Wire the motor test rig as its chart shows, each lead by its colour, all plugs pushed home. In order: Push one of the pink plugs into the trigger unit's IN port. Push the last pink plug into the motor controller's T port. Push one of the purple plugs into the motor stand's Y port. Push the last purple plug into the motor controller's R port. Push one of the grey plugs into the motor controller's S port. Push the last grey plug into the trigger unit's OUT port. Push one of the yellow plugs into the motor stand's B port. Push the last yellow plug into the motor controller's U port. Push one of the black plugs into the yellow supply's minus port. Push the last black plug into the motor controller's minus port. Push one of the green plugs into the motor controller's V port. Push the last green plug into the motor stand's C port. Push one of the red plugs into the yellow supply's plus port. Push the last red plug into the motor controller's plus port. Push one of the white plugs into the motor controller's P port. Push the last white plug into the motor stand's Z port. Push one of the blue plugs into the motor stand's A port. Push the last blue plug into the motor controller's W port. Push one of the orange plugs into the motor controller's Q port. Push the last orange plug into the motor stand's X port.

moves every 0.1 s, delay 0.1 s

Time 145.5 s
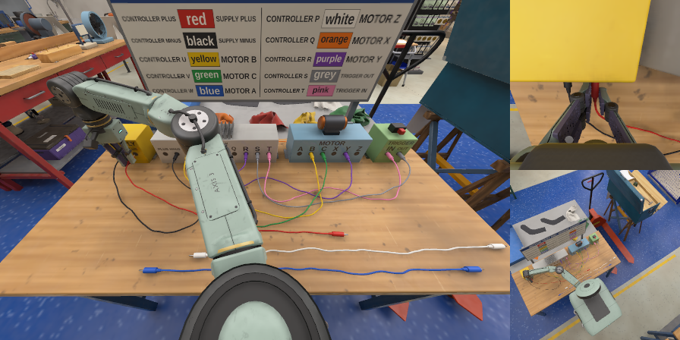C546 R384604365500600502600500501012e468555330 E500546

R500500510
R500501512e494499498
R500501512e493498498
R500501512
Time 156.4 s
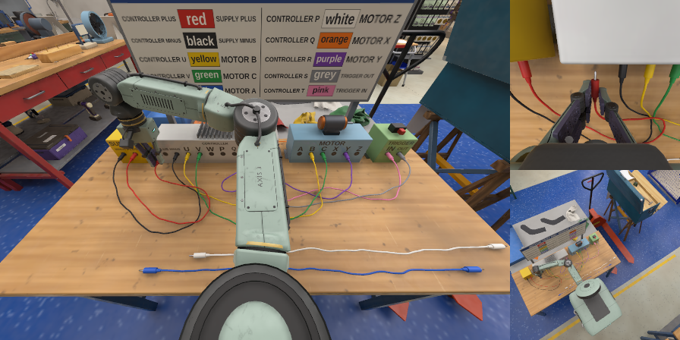C546 R413602362500600502600500500012e499553335 E500546

hold
hold
R500500505
R501500510500499500500
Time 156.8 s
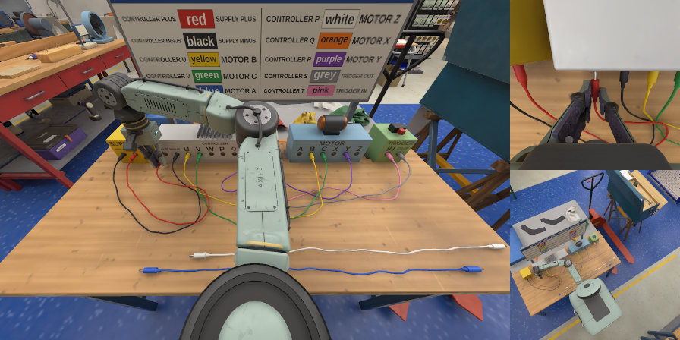C546 R413604362500600503600500500012e499555336 E500546

R501500510
R500500509
R500500509
R500501511
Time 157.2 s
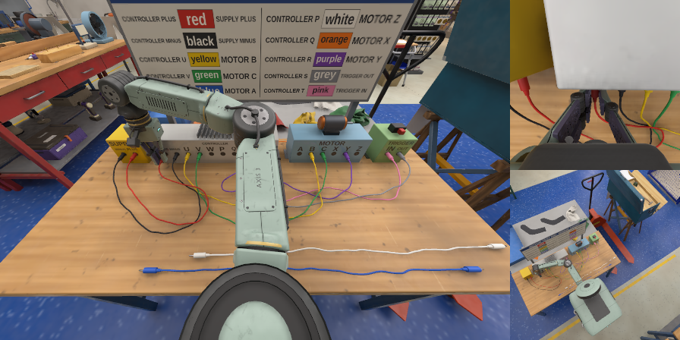C546 R413604367500600502600500501012e498555336 E500546

R500501512
R500501512
hold
hold
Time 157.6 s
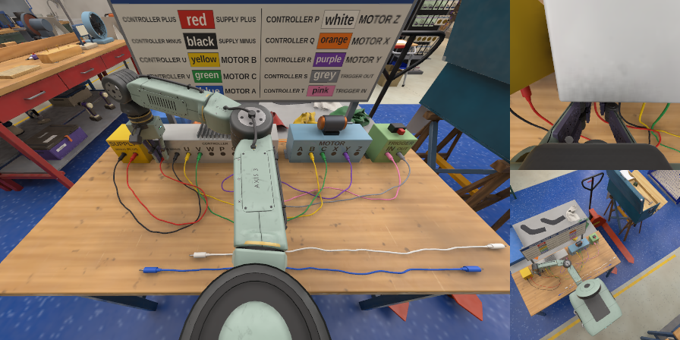C546 R413604369500600501600500501012e496556336 E500546

R500501503
R500501499
R500501498
hold
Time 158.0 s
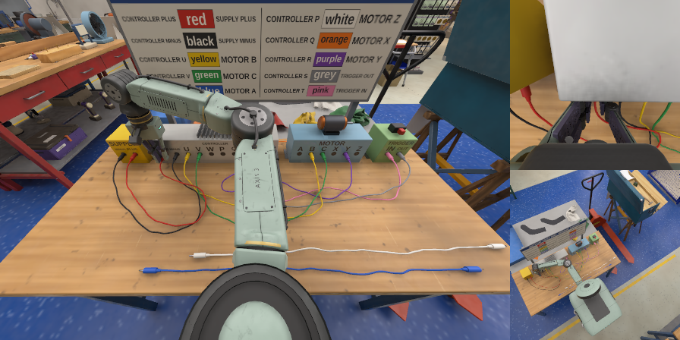C546 R413604369500600503600500501012e497556336 E500546

R500500499
hold
R500500499499500499516
hold
R500500499500500500500
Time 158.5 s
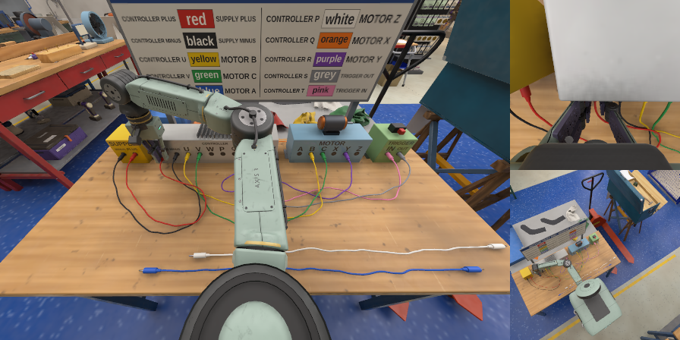C546 R413604369501600502600499501014e497556336 E500546

hold
hold
hold
R500498500
R500490497e500492498
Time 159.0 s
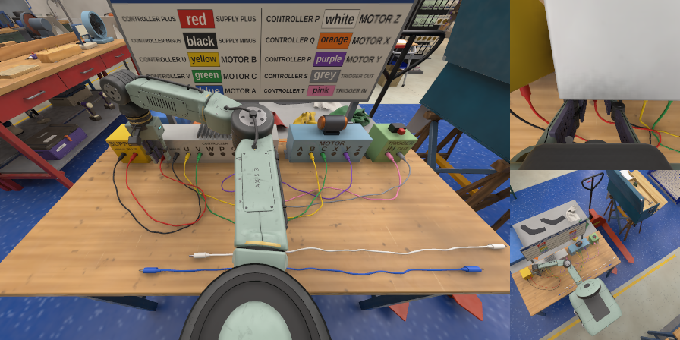C546 R413604369500600503600500501028e497556336 E500546

R501480493500499500500e502487496
R506476485500494500500e508487496
R511478479500488500500e514490497
R514484476500483500500e520492497
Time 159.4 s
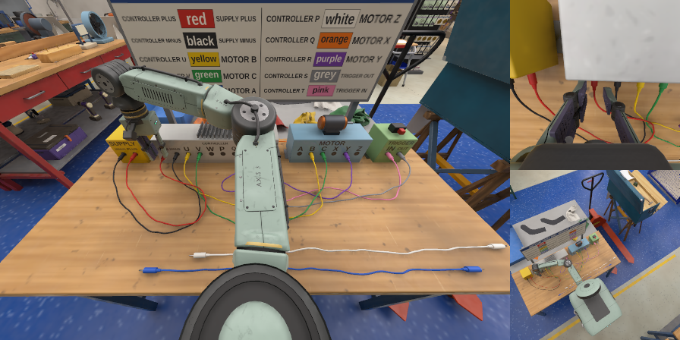C546 R414597365500600503600500505028e498551335 E500546

R516489474499481500500
R517494474499481500500
R517496472499481500500
R517498472499481499500
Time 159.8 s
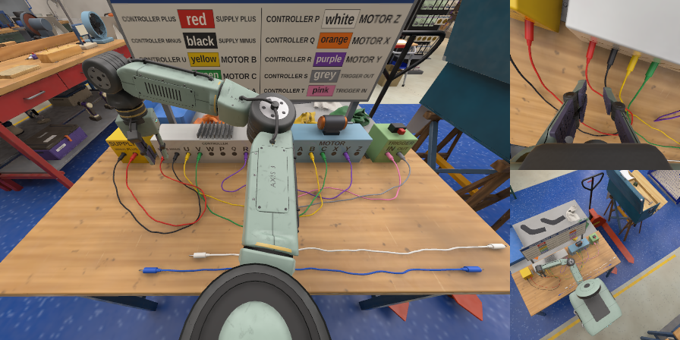C546 R421591354499600503595500531028e508550334 E500546

R517499473499481499500
R517500473499481500500e520502497
R518500473499481500500
R518500472500481499500
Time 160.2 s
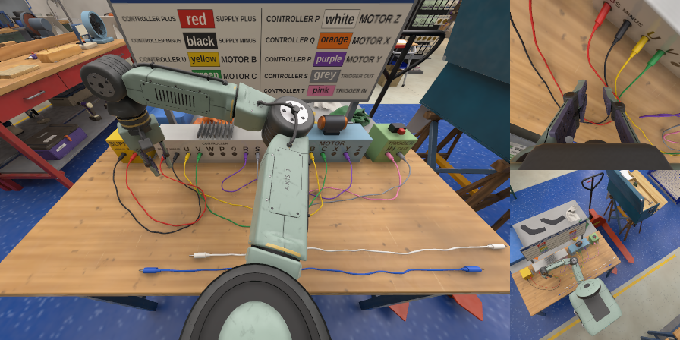C546 R429591342498600502582500557028e517551333 E500546

R518501472499481499500
R517500473499481500500e517501495
R517500473499481500500e519492491
R517500472499482499500e517493492
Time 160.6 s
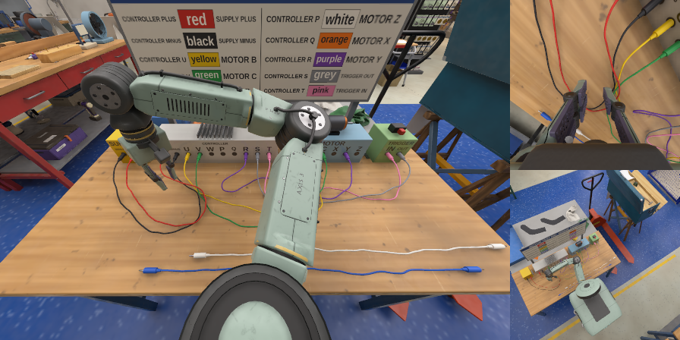C546 R437591329498600502562500579028e525552331 E500546

R518500472499481499500e515501495
R518501473499481500500e513508497
R518502473499481500500e515501493
R517502473500482500500e516493490
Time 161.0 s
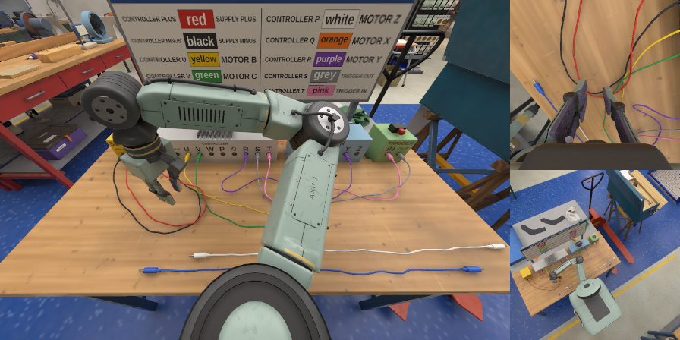C546 R444591317498600501536500593028e532552328 E500546

R517503473499482499500e513498493
R515504475499483499500
R513506479499485500500
R510505484499488500500
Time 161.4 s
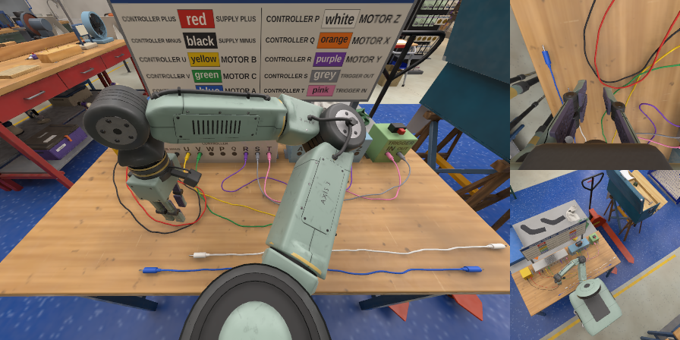C546 R452592305498600501510499600028e538552325 E500546

R507503489499492500500
hold
R501500499500499499500
hold
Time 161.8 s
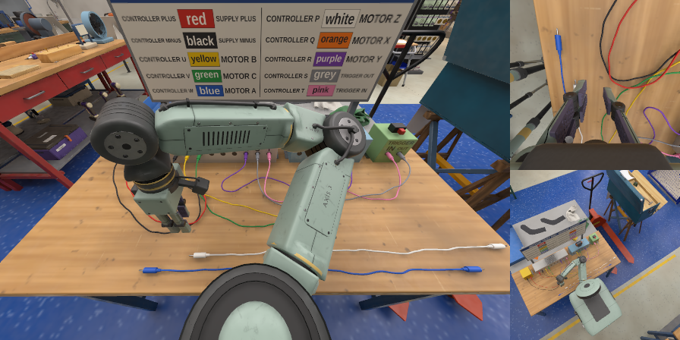C546 R455594300497600500497500600028e540555325 E500546

R500500500
B499499500
B492494500
B480486500
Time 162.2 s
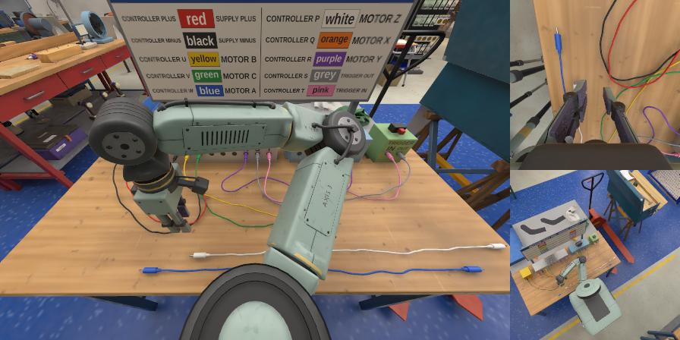C546 R455594300498600500497500600028e540555325 E500546

B470480500
B467478499
B473482499
B487491500
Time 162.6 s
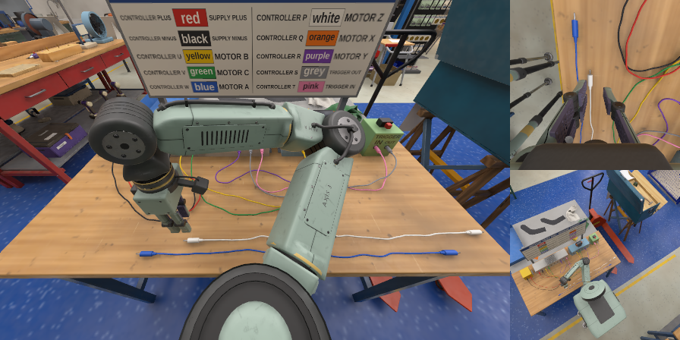C546 R455593300498600500497500600028e540555326 E500546

hold
hold
hold
hold
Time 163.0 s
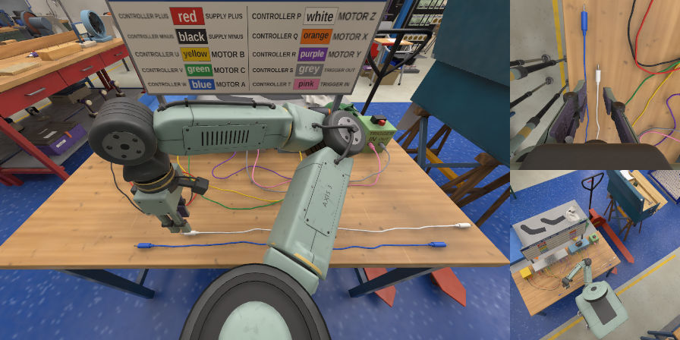C546 R455594300498600500497500600028e540555325 E500546

hold
hold
R500510501e506496496
R501521502500500500496e511493492
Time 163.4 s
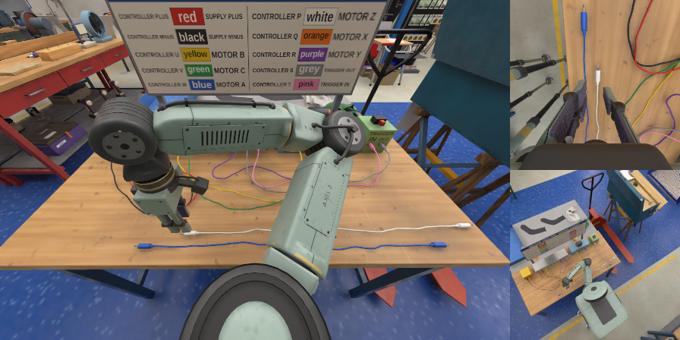C546 R455594300498600500497500600028e540555325 E500546

R501530504500501501500e510503495
R501535504e508514500
R501531503e505514501
R500524501e503512502
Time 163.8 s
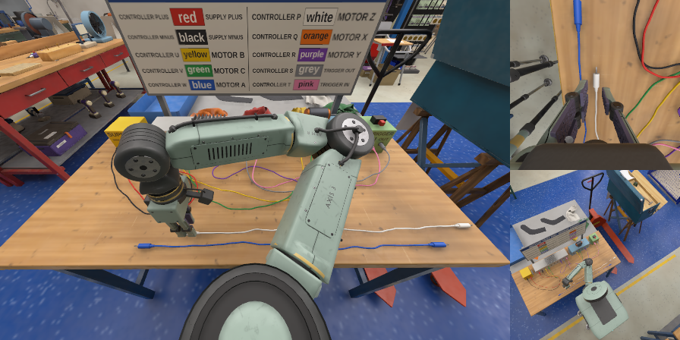C546 R455606302498600500497500600024e543556324 E500546

R500516500
R500511500
R500506500
hold
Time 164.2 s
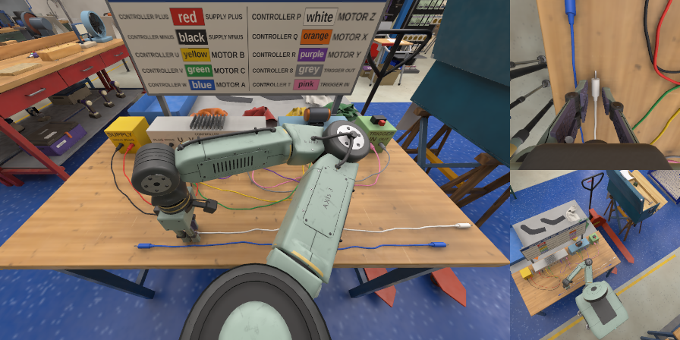C546 R455614302497600500497500600024e544560325 E500546

hold
R500500500500500500476
hold
hold
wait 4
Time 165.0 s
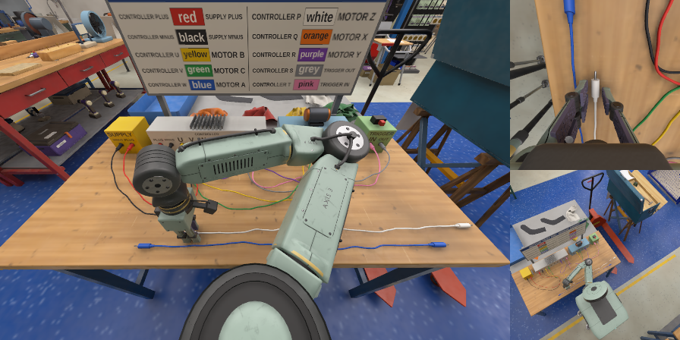C546 R455615302497600500498500600023e544560325 E500546

hold
hold
hold
hold
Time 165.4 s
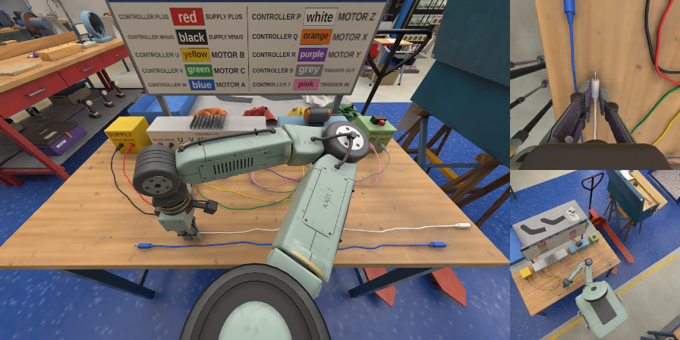C546 R455615302497600500498500600012e544560325 E500546

hold
hold
hold
R504489500500502500500
R507478502500506500500
